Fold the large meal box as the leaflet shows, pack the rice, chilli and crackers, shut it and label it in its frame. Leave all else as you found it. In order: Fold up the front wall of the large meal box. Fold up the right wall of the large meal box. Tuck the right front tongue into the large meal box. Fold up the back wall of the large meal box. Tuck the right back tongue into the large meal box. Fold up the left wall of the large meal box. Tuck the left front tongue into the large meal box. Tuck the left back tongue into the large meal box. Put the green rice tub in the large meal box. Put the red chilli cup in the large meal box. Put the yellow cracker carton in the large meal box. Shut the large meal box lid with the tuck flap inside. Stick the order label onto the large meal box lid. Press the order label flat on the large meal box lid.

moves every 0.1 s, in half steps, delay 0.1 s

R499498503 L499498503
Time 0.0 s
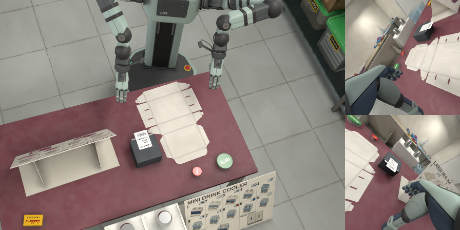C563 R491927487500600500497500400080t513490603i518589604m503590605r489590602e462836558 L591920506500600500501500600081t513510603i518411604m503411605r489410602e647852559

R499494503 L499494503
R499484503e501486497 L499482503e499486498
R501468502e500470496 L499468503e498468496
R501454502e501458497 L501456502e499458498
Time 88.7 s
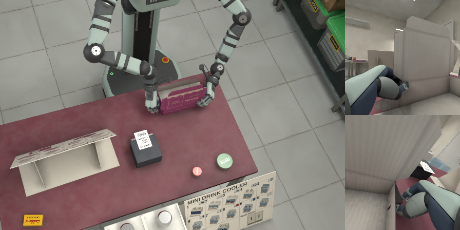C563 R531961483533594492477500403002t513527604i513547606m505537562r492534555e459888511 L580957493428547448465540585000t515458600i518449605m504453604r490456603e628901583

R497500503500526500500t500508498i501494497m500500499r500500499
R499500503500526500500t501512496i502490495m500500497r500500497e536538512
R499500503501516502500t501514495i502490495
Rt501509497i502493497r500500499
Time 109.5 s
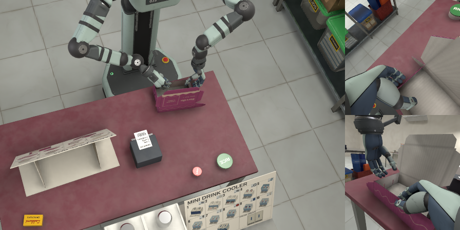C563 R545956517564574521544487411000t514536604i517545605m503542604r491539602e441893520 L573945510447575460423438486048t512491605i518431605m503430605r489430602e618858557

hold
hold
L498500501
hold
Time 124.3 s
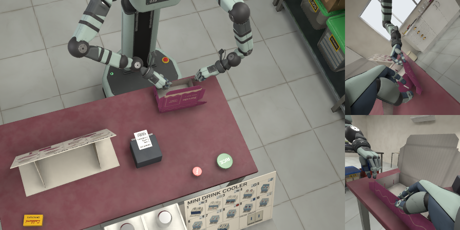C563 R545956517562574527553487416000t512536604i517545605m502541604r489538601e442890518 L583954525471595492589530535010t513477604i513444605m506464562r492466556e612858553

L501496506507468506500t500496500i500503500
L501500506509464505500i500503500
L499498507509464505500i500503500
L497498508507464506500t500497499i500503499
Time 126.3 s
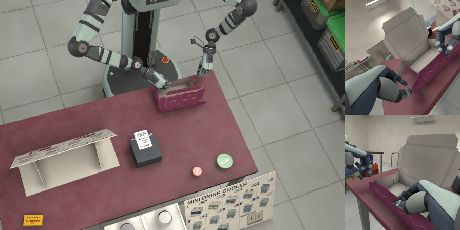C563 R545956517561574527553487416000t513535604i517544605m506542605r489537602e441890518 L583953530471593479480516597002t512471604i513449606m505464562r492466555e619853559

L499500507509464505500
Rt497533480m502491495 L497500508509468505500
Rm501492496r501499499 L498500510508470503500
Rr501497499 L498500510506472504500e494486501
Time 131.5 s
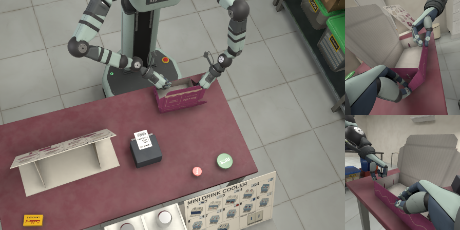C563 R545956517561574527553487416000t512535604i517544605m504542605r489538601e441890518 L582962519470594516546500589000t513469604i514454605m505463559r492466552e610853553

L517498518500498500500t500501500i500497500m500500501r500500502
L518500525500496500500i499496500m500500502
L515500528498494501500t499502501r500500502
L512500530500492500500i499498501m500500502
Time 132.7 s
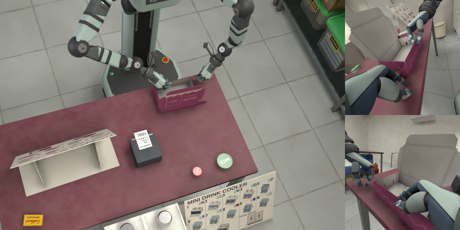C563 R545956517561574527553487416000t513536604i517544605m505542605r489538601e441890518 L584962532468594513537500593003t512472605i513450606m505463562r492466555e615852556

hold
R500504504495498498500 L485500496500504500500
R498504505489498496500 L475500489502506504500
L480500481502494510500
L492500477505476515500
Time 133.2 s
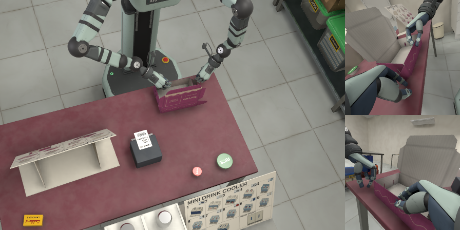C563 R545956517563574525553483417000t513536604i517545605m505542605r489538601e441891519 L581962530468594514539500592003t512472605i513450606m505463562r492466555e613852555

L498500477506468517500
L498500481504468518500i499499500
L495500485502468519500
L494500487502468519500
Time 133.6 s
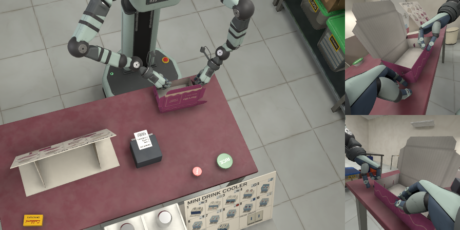C563 R545956518563574524553482417000t513536604i517545605m505542605r489538601e441891519 L580962525454588509520500598002t512472605i513450606m505463562r492466555e616856556

L491500489501472517500
L489500490500476515500
L487500491499482512500
L488500492500486509500
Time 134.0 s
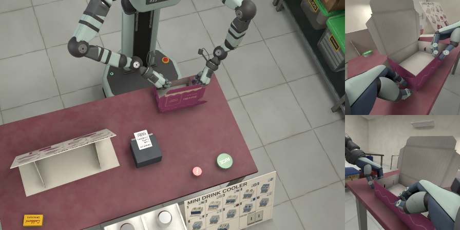C563 R545956518563574524553482417000t513536604i517545605m505542605r489538601e441891519 L577962522442582499499500600003t512472605i513450605m505463562r492466555e620860559

L492500497500492504500i500499500
L496500502
L509498509498506496500
L521498517498514492500i499497500
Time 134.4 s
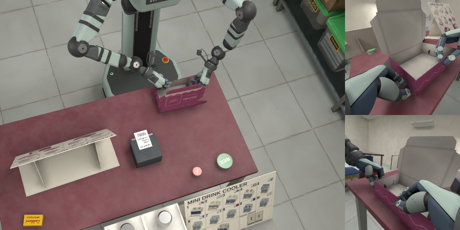C563 R545956517563574524553482417000t513536604i517545605m505542605r489538601e441891519 L576962521439579495492500600002t512472605i513451605m505463562r492466555e621862559

L527498525500522487500i500499500
L523498527501526484500
L513498518499518489500i500501500
hold
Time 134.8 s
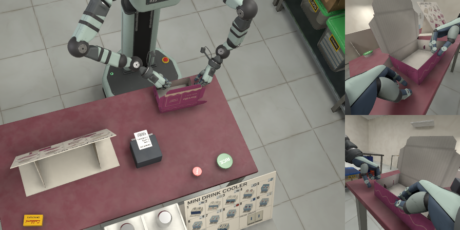C563 R545956517563574524553482417000t513536604i517545605m505542605r489538601e441891519 L581962526446584503507500600003t512472605i513449605m505463562r492466555e621858559

L502500504500502500500
hold
hold
R501504502503500503500 L502496495491512495500t501501499i500498500
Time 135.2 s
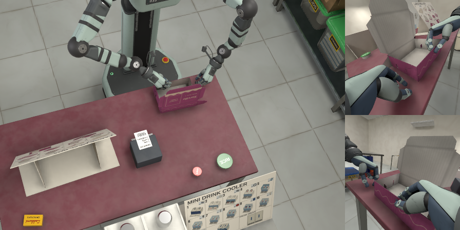C563 R545956517563574524553482417000t513536604i517545605m505542605r489538601e441891519 L582962527448585505510501600003t512472605i513450605m505463562r492466555e621858560

R502504499509500505500 L503494488483524492500t500505499i499495500
R501504497511500506500 L506492484479528492500t500507500i499493500
R501504497510500507500 L507492486478528490500
R502504499 L508492488478530490500i500496500
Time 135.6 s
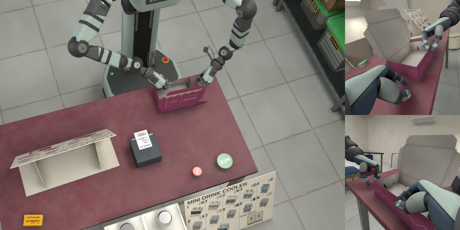C563 R545956517561574528553488416000t513536604i517544605m505542605r489538601e442890518 L583961524452588503524510597008t512475604i513446605m505463562r492466555e620859559

R500504500503498503500 L505494487479530492500
L507494486479530492500
R501504502 L507494486478528490500
Re499508503 L507492486478528490500
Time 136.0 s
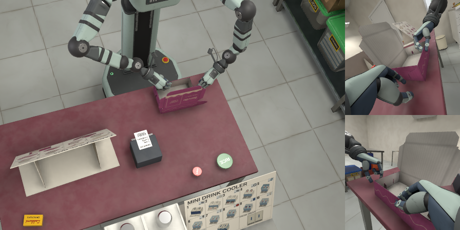C563 R545956517560574530553491416000t513535604i517544605m505542605r489538601e442889517 L584960521458591499546522586013t512479605i513442605m505463562r492466555e619860558

L505492487479530492500
L507492486479530492500
L508494488478528490500
L508494488478528490500
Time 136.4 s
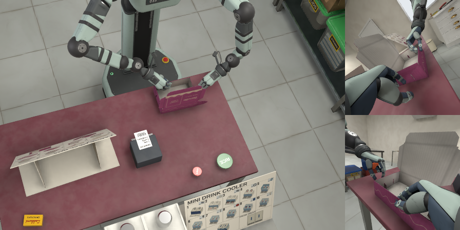C563 R545956517560574530553491416000t513535604i517544605m505542605r489538601e441889518 L586959517464593492565531569013t512479605i513442605m505463562r492466555e619862558

Rt500533480m499494498r501497498 L506494489481528491500
L507494486481528491500
L507492486478530490500
L508494488478530490500
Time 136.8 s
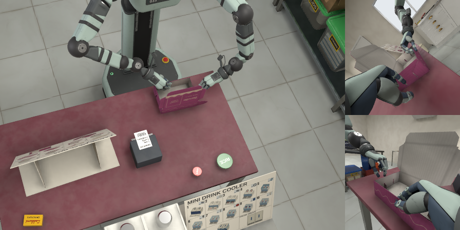C563 R545956517560574530553491416000t513535604i517544605m504542605r489538601e441889518 L588957514468593485580536548013t512479605i513442605m505463562r492466555e617865557

Rm500493497 L508494488479528492500
L508494488479528492500
L506494489479530492500e503518507
L507494486478530490500
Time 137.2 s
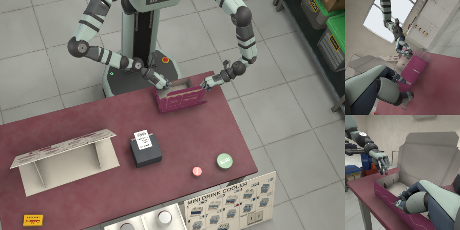C563 R545956517560574530553491416000t513535604i517544605m503542605r489538601e441889518 L589956510469592477590536523013t512479605i513442605m505463562r492466555e617868556

L509492487478528490500
L506494489479528492500e503522507
L505494487479528492500e507522510
L508494488478528490500e505524506
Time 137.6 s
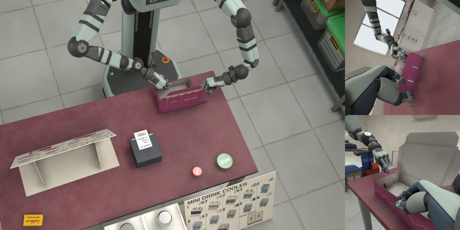C563 R545956517560574530553491416000t513535604i517544605m503542605r489538601e441889518 L591955507470590469595531497013t512479605i513442605m505463562r492466555e618872558

Ri498476486m501493496r501497499 L508492488478530490500e501526506
L508494488480530489500e501526506
L507494486480528489500e500528504
L507494486479528492500e496534506
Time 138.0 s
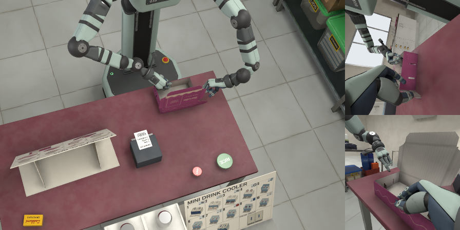C563 R545956517560574530553491416000t513535604i518544605m503541605r490538602e441889518 L593954503468587462593522472013t512479605i513442605m505463562r492466555e618876559

L506494489479528492500e494534505
R499504503 L505494496487516495500e495522503
hold
hold
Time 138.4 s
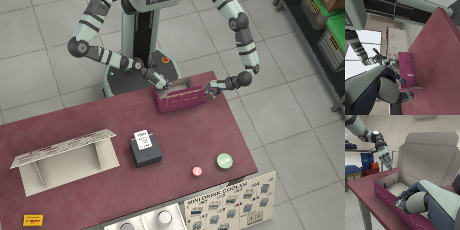C563 R545956517560574530553491416000t513535604i518544605m502541605r490538602e441889518 L594953500465583456587512453013t512479605i513442605m505463562r492466555e617882560

hold
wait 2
L495498504
hold
hold
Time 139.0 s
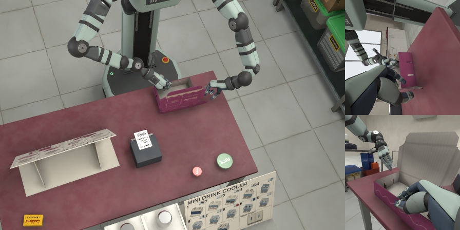C563 R545956517560574530553491416000t513535604i518544605m502541605r490538602e441889518 L594953500465583456588512453013t512479605i513442605m505463562r492466555e617882560

hold
L493516494498502501500
Rt499533480m502492496 L489534485498504501500
L486542489
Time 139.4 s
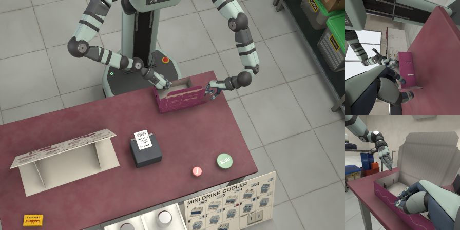C563 R545956517560574530553491416000t513535604i518544605m502541605r490538602e441889518 L593954500465582456587512452013t512479605i513442605m505463562r492466555e616884560

L485536491t501497500i500501500
Ri498477486m499494496 L490522498502494504500t501493500i500504500
L496506502505488506500
L502498504505486506500t500495500i500504500
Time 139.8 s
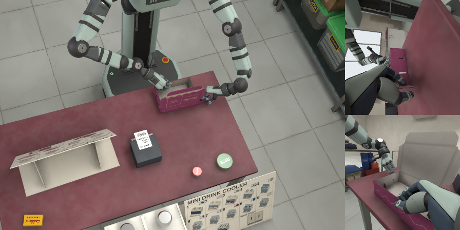C563 R545956517560574530553491416000t513535604i518544605m505542605r490538602e441889518 L591961497463582456587514453011t513476605i513443605m505463562r492466555e612893561

L502498504505486506500i500504500
L502498504507482510500t500496499i500503499
L500498504509478511500t501488496i502511497m500500498r500500498
L498498505510474513500t500501500i500502500m500500501r500500501
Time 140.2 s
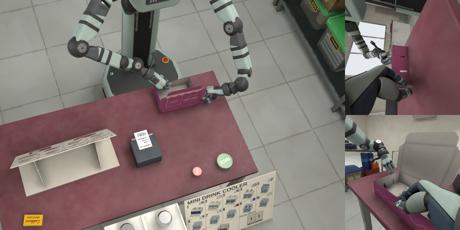C563 R545956517560574530553491416000t513535604i517544605m503542605r490538602e441889518 L592962497464582456591521464003t513471605i513448605m505463562r492466555e614893562

L498496505512472517500t500497499i500503499m500501500r500499500
L498496505515470517500t501492497i501508497m500500498r500500498
L499498507515468517500t502488496i501509497m500500497
L498498505514468516500t502491497i501508497m500500497r500500498
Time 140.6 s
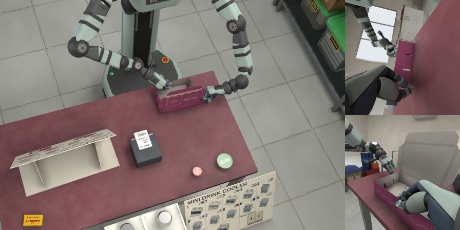C563 R545956517560574530553491416000t513535604i517544605m503542605r490538602e441889518 L591962498463582456593534486000t512469604i513451604m505464562r492466555e618892565

L498498505514468516500t502494498i501504499m500500497r500500498
L495496504513468518500t502500500i500499500r500500498
L495498504513468518500i500498501m500500497r500500498
L494498505514470516500r500499498
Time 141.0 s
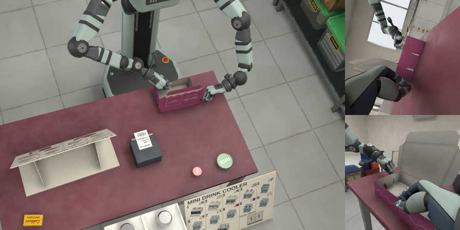C563 R545956517560574530553491416000t513535604i517544605m503542605r490538602e441889518 L591962499464582456588546513000t512466603i514454604m505463558r492466552e623888567

L491498504514470516500i499498501m500500499r500499499
L488498503511474515500t501499500i499499500
L490498502509478511500m500500501r500500501
L490498502506484508500t501500500i500498500
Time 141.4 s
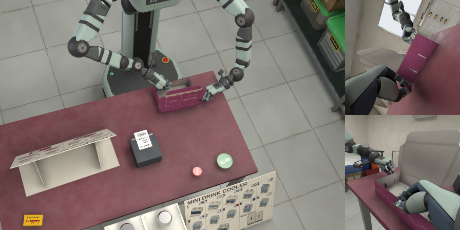C563 R545956517560574530553491416000t513535604i517544605m503542605r490538602e441889518 L590962499464582456577553536000t512467603i514453604m505463556r492465550e626885569

L490498502504490505500m500500502
L496500502499504498500t501503501i500496501r500501502
L503500503492516493500t500508501i499493501m500500502r500501503
L507500506491522489500t500511501i499491501m500500502r500501504
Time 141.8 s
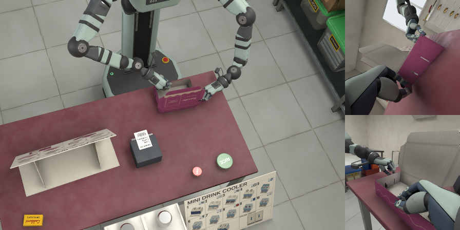C563 R545956517560574530553491416000t513535604i517544605m503542605r490538602e441889518 L589962499464582456574554540000t512469604i514450604m506463558r492466552e626884569

L508498507490524487500t500510500
L507498506490524487500i499495500m500500502r500500502
L508494507491520489500
L512476512498506496500t500501500i500499500m500500502
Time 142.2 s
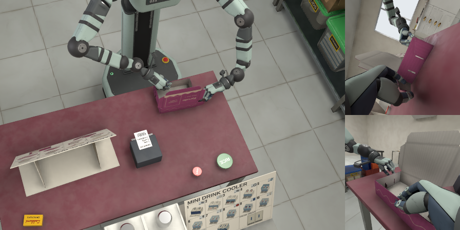C563 R545956517560574530553491416000t513535604i517544605m503542605r490538601e441889518 L590961500464582456584549523014t512480604i513442605m506463560r492466555e625885568

L517456514503492503500t500496500i500501500m500500502
L515458509511482506500t500495500i500504500
L507474501519478507500
L502488495522478505500t500496500i500504500
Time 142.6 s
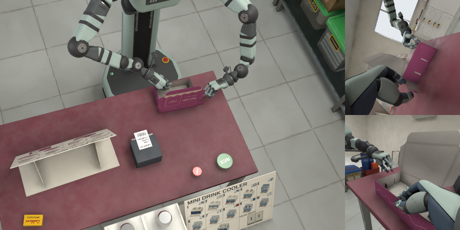C563 R545956517560574530553491416000t513535604i517544605m503542605r490538602e441889518 L594954502465584458581549531011t512477604i513443605m506464562r492466555e629874569

L498494492526478504500t500497500i500504500
L498496490526476504500t500497500i500504500
L499496489524476504500
L499496489524476504500t501486495i502514495m500500498r500500499
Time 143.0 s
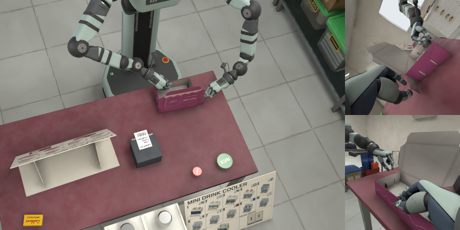C563 R545956517560574530553491416000t513535604i517544605m503542605r490538601e441889518 L594954500468589467574545551006t513474604i513447605m506464562r492466555e629870568

L499496489526476504500t500499500i500501500m499500500r500500501
L499496489526476504500t501492497i501508497m500500499r500500499
L499496489526476504500t500506502i499494502m500500501r500500501
L499496489524476504500t500499500i500502500r500500499
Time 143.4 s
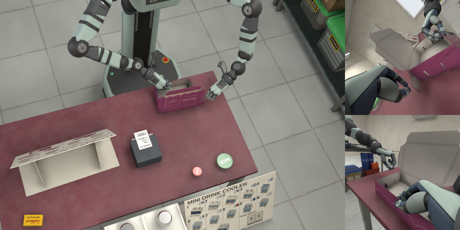C563 R545956517560574530553491416000t513535604i517544605m503542605r490538601e441889518 L594953498471594480559534573000t513467602i514455603m505463562r492466555e628863566

L499496489524476504500t501492497i502508497m500500498r500500498
L500498491525476502500t500501500i500499500m500500501r500500501
L501496488525476502500t499505502i499495502m500500501r500500501
L499498489526476504500t499506502
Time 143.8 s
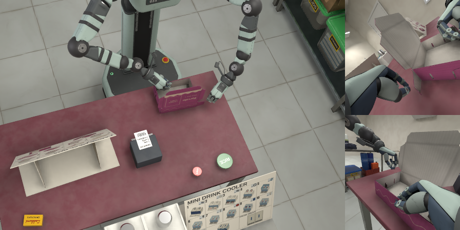C563 R545956517560574530553491416000t513535604i517544605m503542605r490538602e441889518 L594953496471595491546522586000t513466602i515456603m505463561r492466554e627860565

L499498489524476504500
L502498490524476504500
L502496490523478503500e491498489
L499496494514486502500
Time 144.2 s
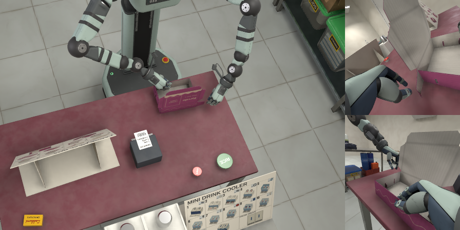C563 R545956517560574530553491416000t513535604i517544605m503542605r490538601e441889518 L594953493468595503528506596002t512471604i513450606m505463563r492466556e624857563

hold
hold
hold
hold
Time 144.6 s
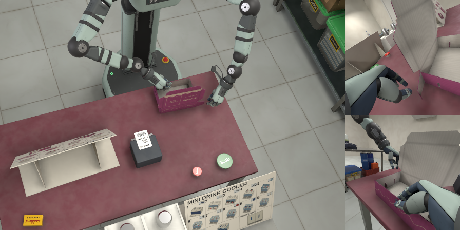C563 R545956517560574530553491416000t513535604i517544605m503542605r490538602e441889518 L594952493466594507522500598002t512471604i513450606m505463563r492466556e624857562

L501500502
L503500501
hold
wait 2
L496522502502502499500
